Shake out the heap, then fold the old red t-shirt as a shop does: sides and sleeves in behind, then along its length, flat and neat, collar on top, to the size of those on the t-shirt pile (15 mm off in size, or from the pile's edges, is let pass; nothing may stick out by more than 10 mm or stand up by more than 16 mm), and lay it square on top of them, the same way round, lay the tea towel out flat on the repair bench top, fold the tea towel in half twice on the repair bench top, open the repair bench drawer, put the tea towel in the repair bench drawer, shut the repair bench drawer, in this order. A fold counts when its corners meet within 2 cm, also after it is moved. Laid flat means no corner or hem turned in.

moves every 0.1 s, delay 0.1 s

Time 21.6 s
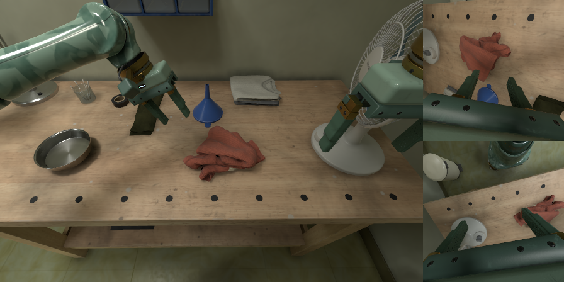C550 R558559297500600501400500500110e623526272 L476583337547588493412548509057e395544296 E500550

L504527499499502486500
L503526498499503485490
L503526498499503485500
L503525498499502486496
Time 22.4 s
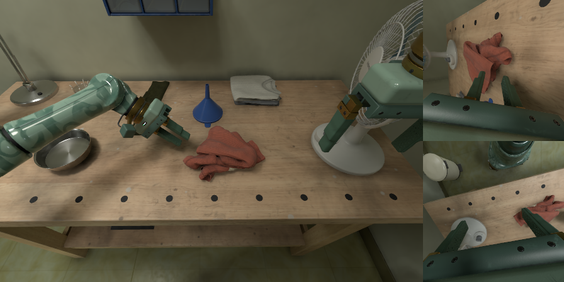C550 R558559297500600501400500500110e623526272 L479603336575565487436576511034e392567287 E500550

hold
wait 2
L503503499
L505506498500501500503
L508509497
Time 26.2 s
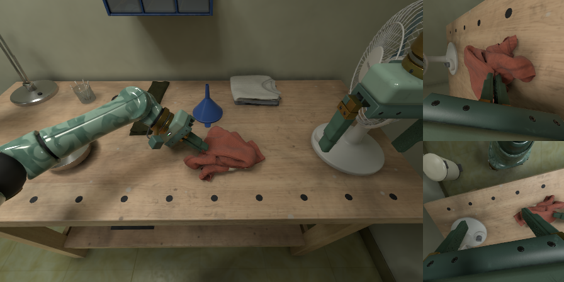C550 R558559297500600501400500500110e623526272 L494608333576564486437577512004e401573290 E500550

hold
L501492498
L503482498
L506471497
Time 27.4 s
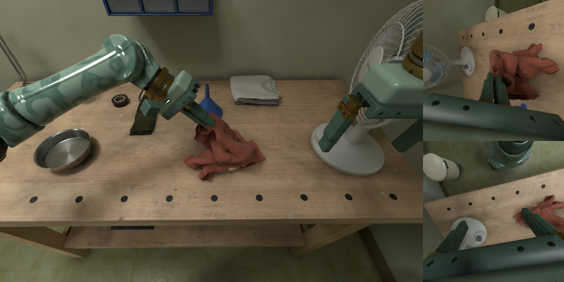C550 R558559297500600501400500500110e623526272 L498579330572569488434572521004e400556296 E500550

L500475496513509506500
L500476496513510506500
L500476497512510506500
L500476497512509506500
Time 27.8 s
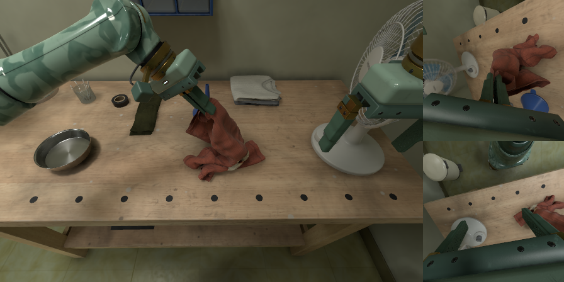C550 R558559297500600501400500500110e623526272 L498568329564576492433561543004e402547299 E500550

L499476497513509506500
L499476497513509506500
L499476498512509506500
L499475498512509506500
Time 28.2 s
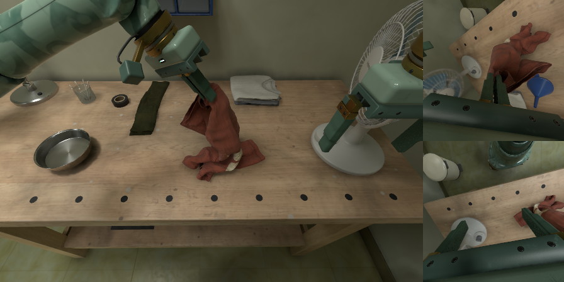C550 R558559297500600501400500500110e623526272 L498558328556583499436544563004e404538301 E500550

L499474499512510505500
L499473499513510505500
L499473500513509506500
L499472499513509506500
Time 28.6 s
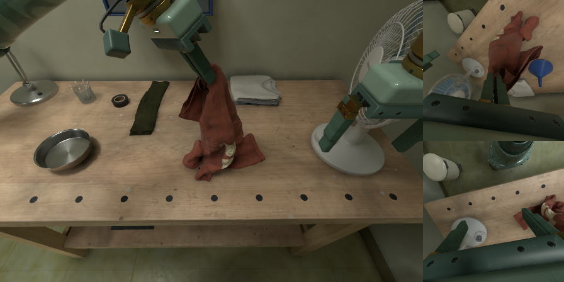C550 R558559297500600501400500500110e623526272 L498547327550586507443526578004e407528301 E500550

L499471499512509506500
L497471500512509506500
L497470500513509506500
L497470500513509505500
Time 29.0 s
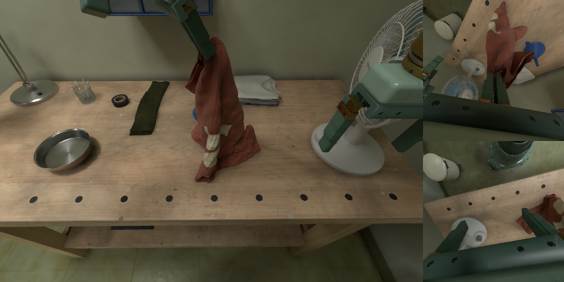C550 R558559297500600501400500500110e623526272 L497535327543588517453506588004e410519301 E500550

L496470500512509505500e506485497
L495469501512509506500
L496468501513509506500
L496468500513509506500
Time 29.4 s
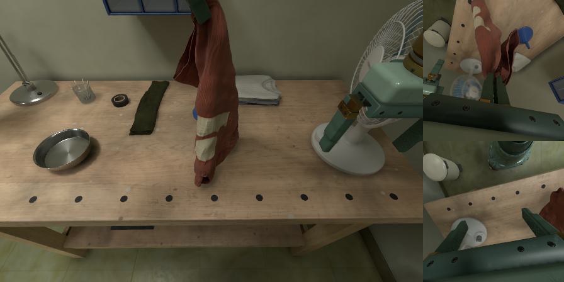C550 R558558296500600500400500500110e623526272 L495521327539588528466485593004e413510299 E500550

L495468500513509506500
L494468501513509506500
L495469501512509505500
L496474500510507504500
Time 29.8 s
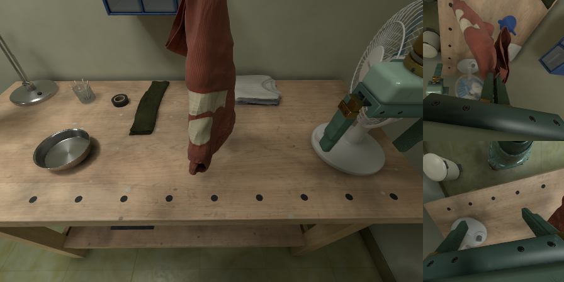C550 R558558296500600501400500500110e623526272 L493509328536585538480467592004e415503296 E500550

L497481500508505503500
L498490500
L499496500501501501500
hold
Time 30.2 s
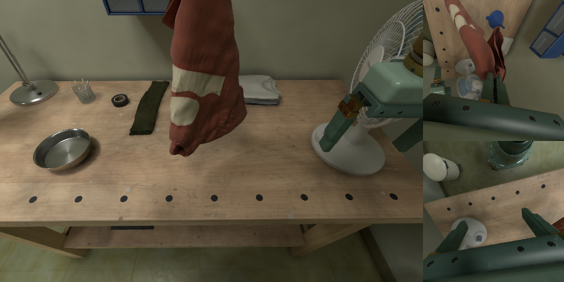C550 R558558296500600501400500500110e623526272 L492499328536581546491454588004e416499294 E500550

hold
hold
hold
E500494
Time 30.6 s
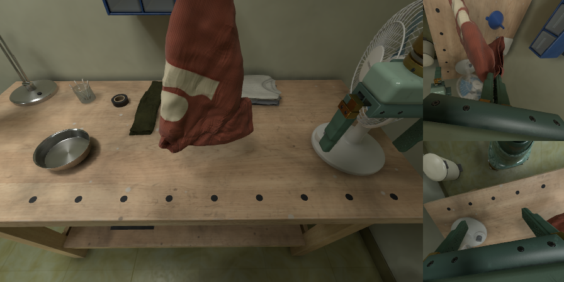C550 R558558296500600501400500500110e623526272 L492499328535582546491454588004e416499294 E500550

E503473
E506443
E509417
E510406
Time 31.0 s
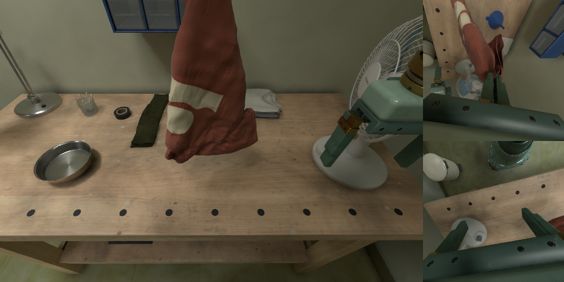C545 R558560295500600501400500501110e623528270 L493501327536582546492454588004e416501294 E501544

E509417
E506445
hold
hold
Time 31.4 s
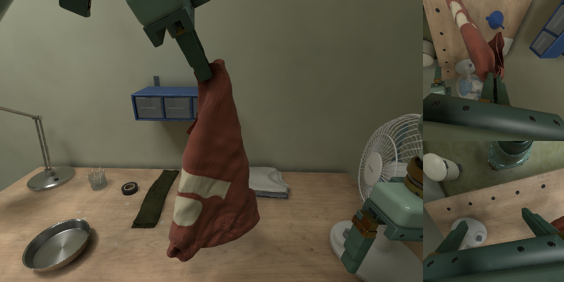C524 R561568290500600501400500504110e625536263 L496509325537582544495454589004e419509294 E503524

hold
hold
hold
hold
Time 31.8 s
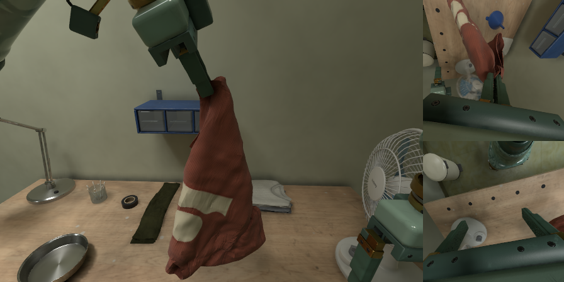C522 R561569289500600501400500505110e625537262 L497509325538582544496454589004e419509294 E503522

hold
hold
hold
hold
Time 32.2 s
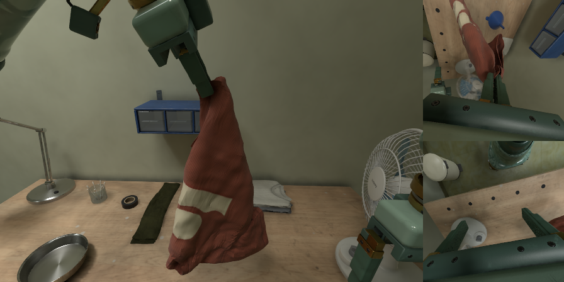C522 R561569289500600501400500505110e625537262 L497509325538582544496454589004e419509294 E503522

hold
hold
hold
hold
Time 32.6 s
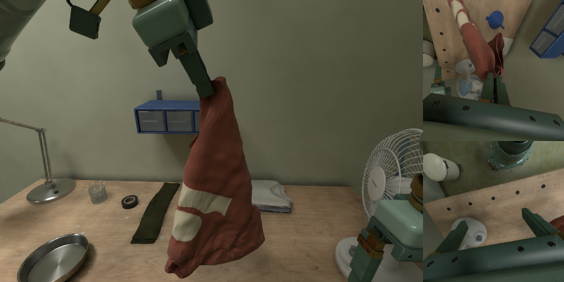C522 R561569289500600501400500505110e625537262 L497509325538582544496454589004e419509294 E503522

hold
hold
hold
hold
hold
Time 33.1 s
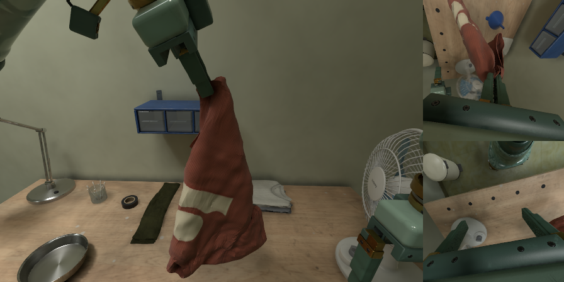C522 R561569289500600501400500505110e625537262 L497509325538582544496454589004e419509294 E503522

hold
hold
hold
R498499500499502502500 L499500500499497498500
R496498501498505504496 L498500502498493497500
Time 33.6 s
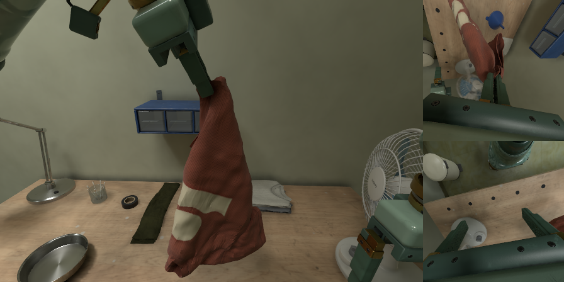C522 R561569289500600500400500505110e625537262 L497509325538582544495454589004e419509294 E503522

R494497501496508507500 L496500503496490496500
R492496502496510509497 L496500504494487495500
R491495503495510510500 L496500504494485494500
R490495503495510510497 L495500504494485494500
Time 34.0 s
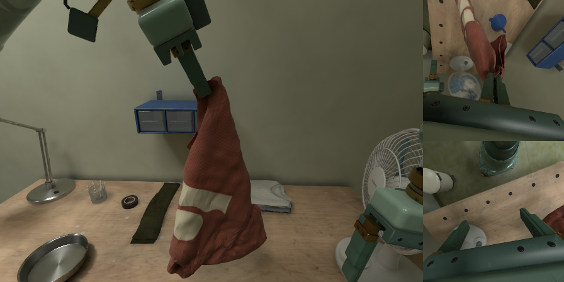C522 R558568290488599495402489518103e625539262 L495510326536582544477462589004e418508293 E503522

R489495503495511510500 L495500504494485494500e499498499
R489495503495511510497 L495500504494485494500e499498499
R489495504495511510500 L495500504494485494500
R488495504496511510497 L495500504494485494500
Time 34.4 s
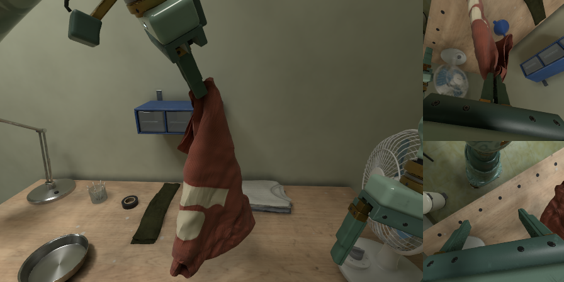C522 R553566292472596491409477535097e625543262 L493511329533583545454473585004e417507292 E503522

R488495504496510510500 L495500504493486494500
R488494504495510510497 L495500504493486494500
R488494504495510510500 L495500504494485494500
R487494504495510510497 L495500504494485494500
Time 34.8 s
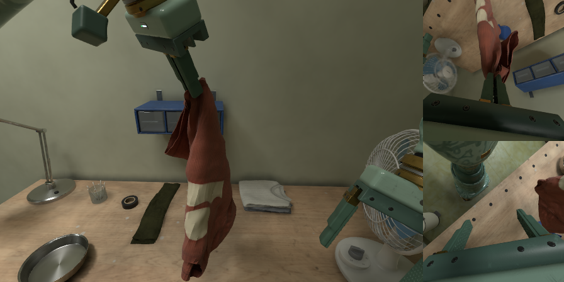C522 R548563294457589489420467550091e626546263 L491511331531585543434486574004e416505290 E503522

R487494504495511510500 L495500504494485494500
R487494504495511510497 L496500504494485494500
R487494505495511510500 L496500504494486494500
R487494505496511510497 L495500503494486494500
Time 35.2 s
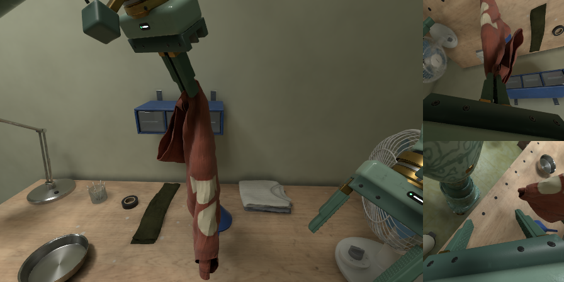C522 R543561296442581491435461565085e626550262 L489511333529586542418499558004e416503289 E503522

R486494505496510510500 L495500503494485494500
R486494505495510510497 L495501504494485494500
R486493505495511510500 L495501504494485494500
R486493505495511510497 L495500504494485494500
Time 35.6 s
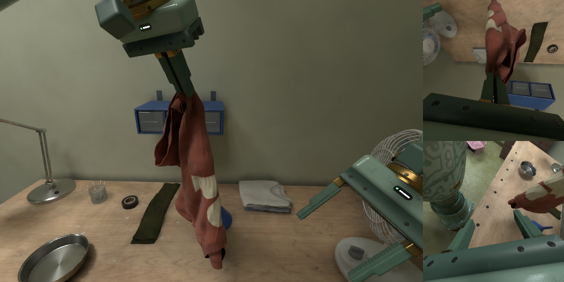C522 R537559298430571495452458577079e626554262 L487512335527587540408511538004e415501287 E503522

R486493505495511510500 L495500504495485494500
R486493506495511510497 L495500504496485495500
R485493507495511511500 L495500504496484495500
R484493506496511511497 L496500504496484495500
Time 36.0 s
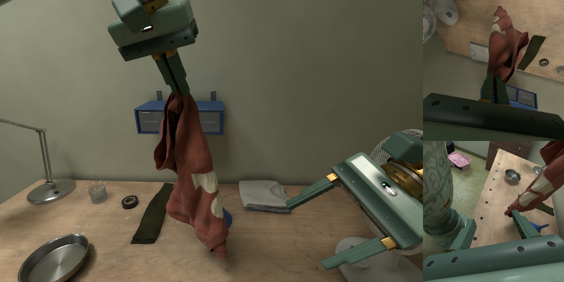C522 R530556301420560503472459587073e626557261 L485512337526588539403521515004e415500286 E503522

R484493506495511510500 L496500504496485495500
R484493506495511510497 L495500504495485495500
R484493507495511511500 L494500504495484495500
R484493507495511511497 L495501504496484495500
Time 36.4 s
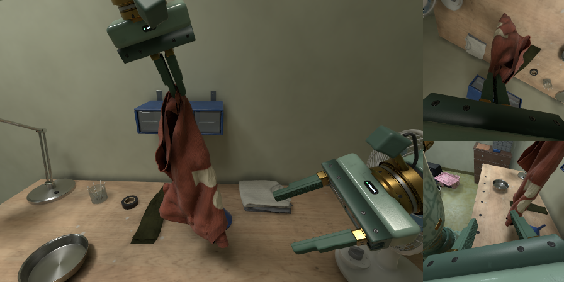C522 R523553304413547513494463593067e625561262 L483512339523589539405529490004e415498284 E503522

R483493507495511510500 L496501504496484495500
R483493507495511510497 L495500504496484495500
R483493507495512511500 L495500504496484495500
R482493507495512511497 L495501504496485494500
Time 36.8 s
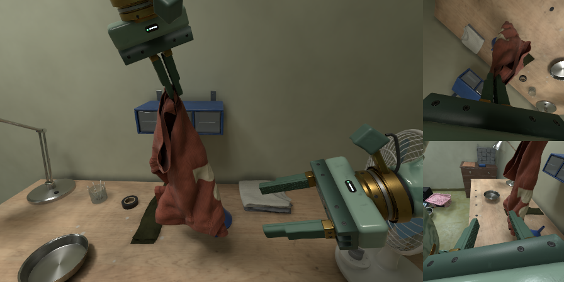C522 R516550308409534524515472595061e623564264 L481513341520590538413535465004e416496283 E503522

R482493507495511510500 L495500504496485494500
R482493508495511510497 L494500504496484495500
R482493507495511510500 L495500504496484495500
R482493507495511511497 L496501504496484495500
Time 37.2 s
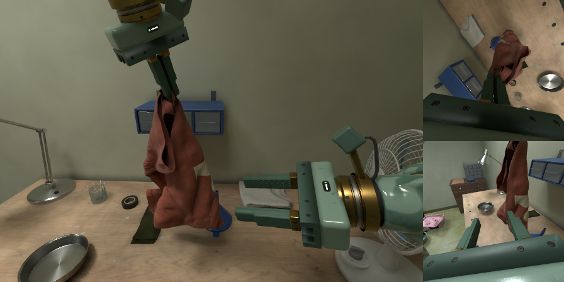C522 R508547311410523538534483592055e619567268 L479513343519591537427538444004e417495282 E503522

R481493507495511511500 L495501504495485495500
R482493508495511510500 L495501504496485495500
R485494506496509508500 L496500503497488496500
R490496504497507506500 L497500501498491497500
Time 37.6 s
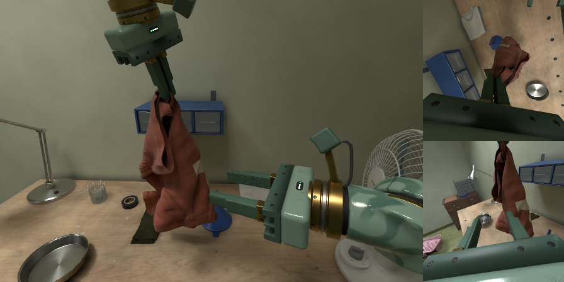C522 R500544314414512550550496587052e610574276 L477514345517592535445539426004e418494281 E503522

R495497502499504503500 L499499500
R499499500500502501497
R500500500500500500497 L500499500500500500500
hold
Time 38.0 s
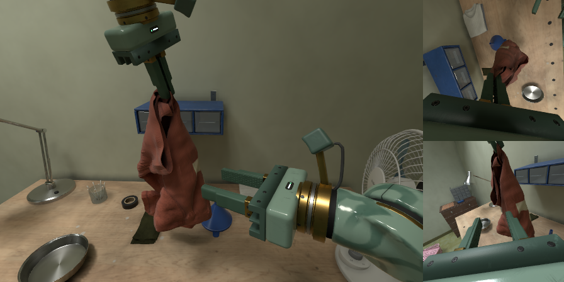C522 R498543315417510554554500584049e605577279 L476514345517592535450539423004e418493281 E503522

L500500499
hold
hold
hold
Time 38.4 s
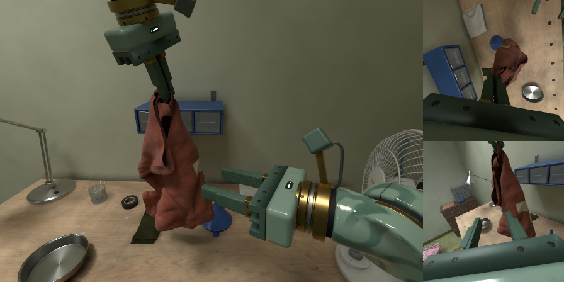C522 R498543315416510554554500584049e605577279 L476514345517592535450539423004e418493281 E503522

hold
E504505
E514515
E522523
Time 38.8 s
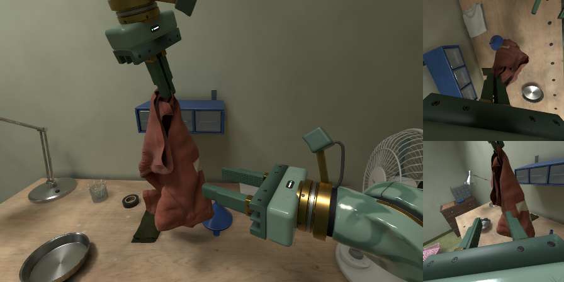C523 R499543315417510554555500584049e606577278 L477514346518592535449539423004e419493282 E504522

E520520
hold
hold
hold
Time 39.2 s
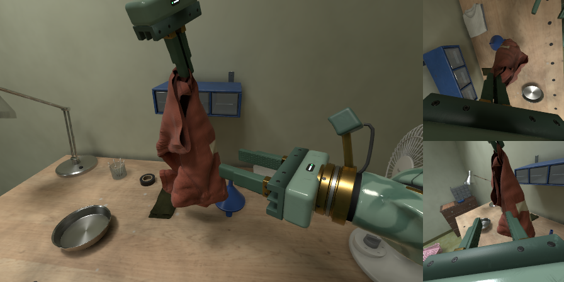C527 R506541315421510561561500579049e609575270 L486512347520592533444539427004e423491288 E508527

hold
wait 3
R495500503
R489500507501501501495
R483500511
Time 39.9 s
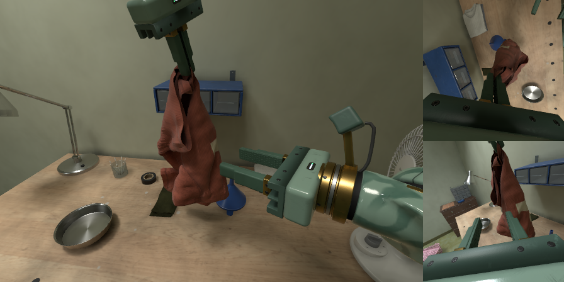C527 R505541316421510561561500579049e608575270 L487512347520592533443539427004e423491288 E508527

R479501513501502501497
R478501514501502501500e478504515
R479501514502501502496e479504513
R482500513502501502500e479507510
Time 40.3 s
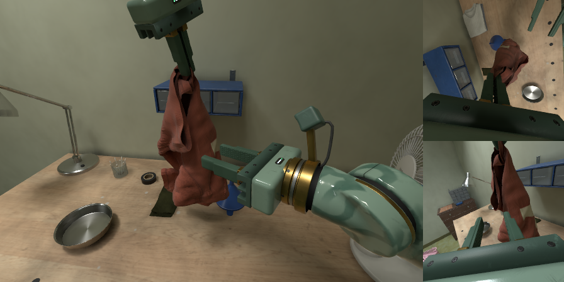C527 R497542322423508563563500578041e599577276 L487512347520592533443539427004e423491288 E508527

R485501512e474517506
R492501508500501501500e481515502
Re493507500
hold
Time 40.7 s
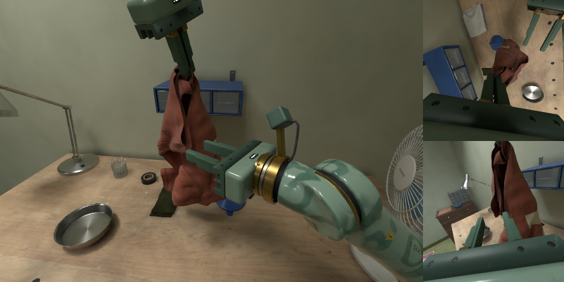C527 R490542327423505564564500577037e590582279 L487512347520592533443539427004e423491288 E508527

R500499499
hold
hold
hold
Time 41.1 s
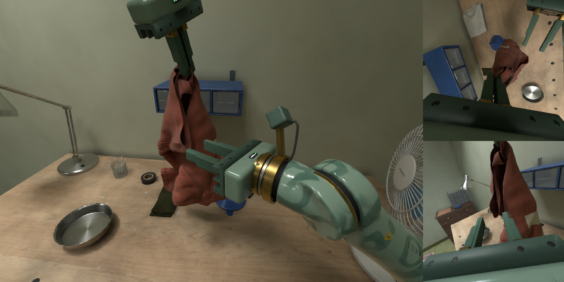C527 R490542327423505564564501577037e590583279 L487512347520592533443539427004e423491288 E508527

hold
hold
R500499498
hold
hold
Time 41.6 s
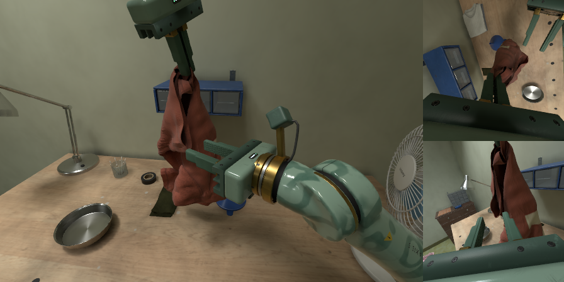C527 R490542327423505564564501577037e590583279 L487512347520592533443539427004e423491288 E508527

hold
R498500502500500499497
R495500504499500498500
R493500506497500497500
R491500507497500496500
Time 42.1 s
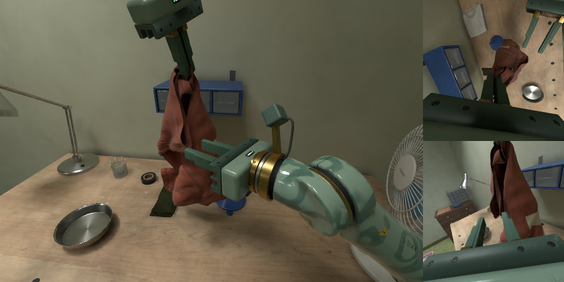C527 R489542328423508564564500577034e589582280 L487512347520592533443539427004e423491288 E508527

R490501508497500495500
R490501508497500495500
R490500508497501496500
R491500508497501496500
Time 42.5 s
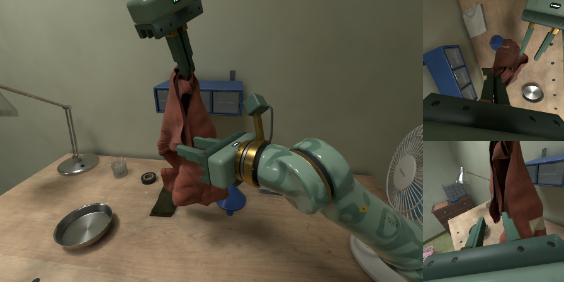C527 R485543332424516563564500577034e586576285 L487512347520592533443539427004e423491288 E508527

R492501507497500497500
R494500505498500498500
hold
hold
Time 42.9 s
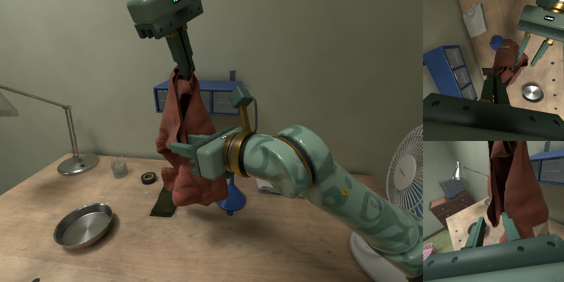C527 R481543335425521563564500576034e582572288 L487512347520592533443539427004e423491288 E508527

hold
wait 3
R498501502500500500492
R495502504500500500486
R495501503
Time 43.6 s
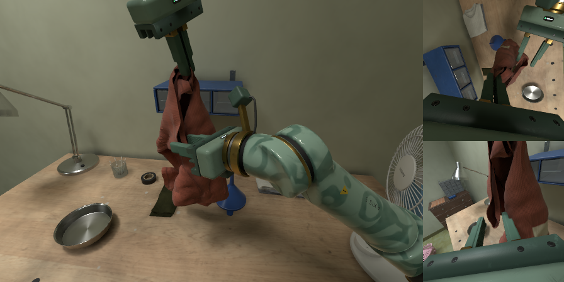C527 R481543335425521563565500576034e582572288 L487512347520592533443539427004e423491288 E508527

R497501502
R498500500
hold
hold
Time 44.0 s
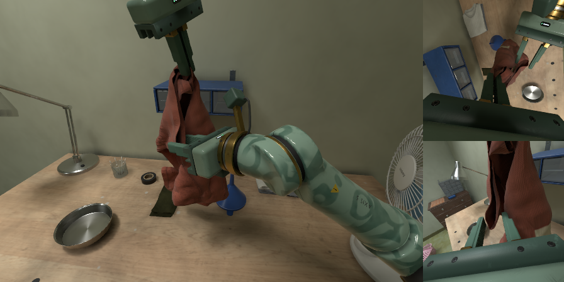C527 R480544336425521563565500576029e580572288 L487512347520592533443539427004e423491288 E508527

R500499499500500500490
hold
hold
R500500500
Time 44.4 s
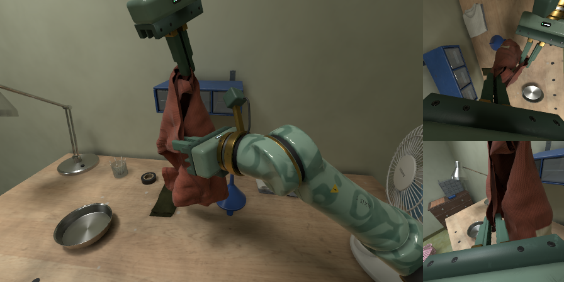C527 R480544336425521563565500576010e580572288 L487512347520592533443539427004e423491288 E508527

R500500500500500500495
R500500499500500500495
hold
hold
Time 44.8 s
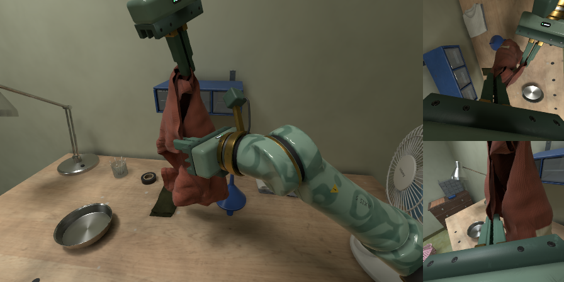C527 R480544336425521563565500576003e580572288 L487512347520592533443539427004e423491288 E508527

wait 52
R503497500497501500500 L497500499500502500500
R507495499494503502500 L494500499501505501500
R511492499491506503500 L491501500502508501500
R513490499489507504500 L490502499502510501500
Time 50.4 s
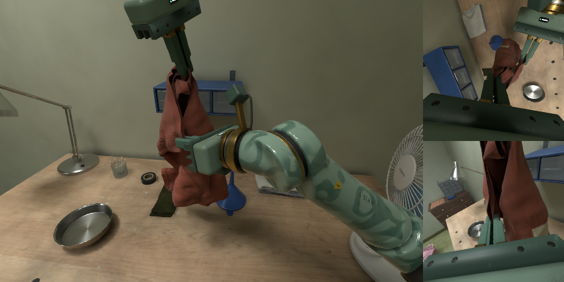C527 R481543336426523564566504575003e581571289 L485512347521592533441539430004e422492288 E508527

R514489499487507504500 L490502499502511501500
R514489499487508504500 L490502499503511501500
R514490499487508504500e505481503 L490503498503511501500
R514489499487508504500e508477502 L491503497502511501500
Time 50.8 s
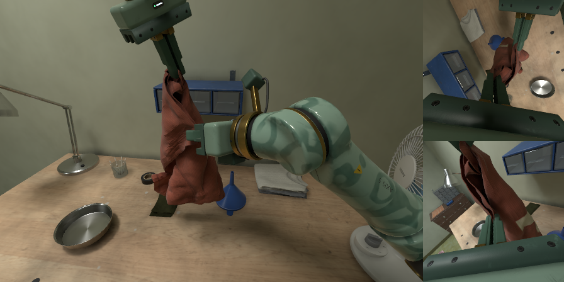C527 R487539336432531566573521565003e582566290 L481513347525591533430540442004e416495289 E508527

R514489499487508504500e508477502 L492503498502511501500
R513489498487508504500e506477502 L494503498503511501500
R512489498487507504500e508476500 L495504497503511501500
R512489498487507504500e505479500 L495503497503511500500
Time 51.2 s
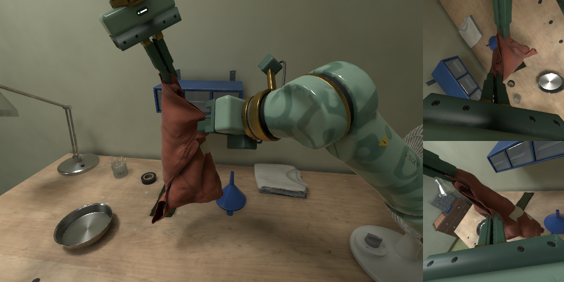C527 R493534335438540567578538550003e585556291 L478515347529590532420541456004e410499290 E508527

R512489498487508504500e503483500 L497504496502512501500
R512489498487508504500 L498504496502511501500
R512489498487510504500 L500504496503510499500
R512489498487511504500 L501505496504510498500
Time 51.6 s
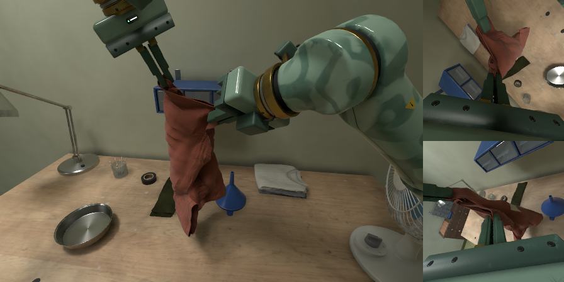C527 R498530335442550565580551533003e587548291 L476517345534589530414542472004e406502291 E508527

R512487498487512504500 L501505495504510497500
R513486498487513504500 L502506494504510496500
R513486497487513504500 L503507493504510496500
R513486497486513504500 L503508493504510497500
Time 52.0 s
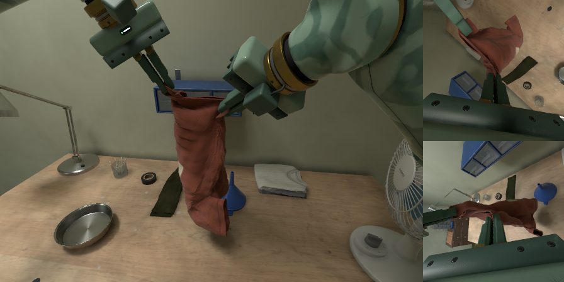C527 R503525334450559563580560507003e586540291 L477520343542586530413547488004e401507291 E508527

R512486497486513503500 L503508493504510497500
R512487497487512503500 L504508493503510496500
R511487497487512504500 L504507494503510496500
R510488497487513504500 L504507494504510497500
